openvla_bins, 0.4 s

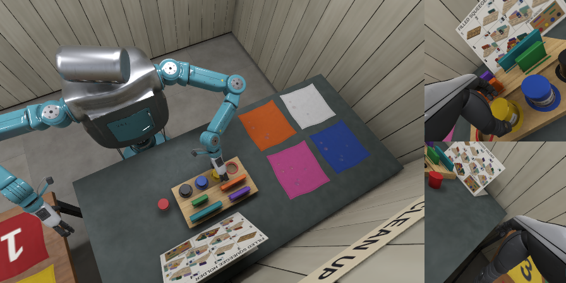R -609 321 963, -5 42 91, 62 72 -30, 96, tips 15 -12 123, 21 106 124, 4 106 125. L 27 158 1177, -5 41 91, -58 -75 31, 62, tips 15 -8 124, 22 -85 125, 4 -85 126. Base. Camera 2016, 6 -42 -91

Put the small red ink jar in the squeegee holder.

128 128 128 128 128 128 255 128 128 128 128 128 128 128 128 128 118 124 104 126 137 150 168 128 129 128 128 127 128 128 128 128 128 128 128
